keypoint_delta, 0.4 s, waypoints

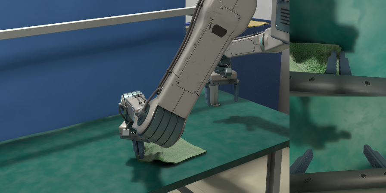R 296 580 1616, 0 100 0, -98 0 -18, 110. L -46 655 1295, 6 99 16, -92 -1 39, 5. Camera 671, -1 32 95, 100 4 0

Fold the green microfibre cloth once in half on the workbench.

R500500500500501501500500501 L521464500494501500504500500
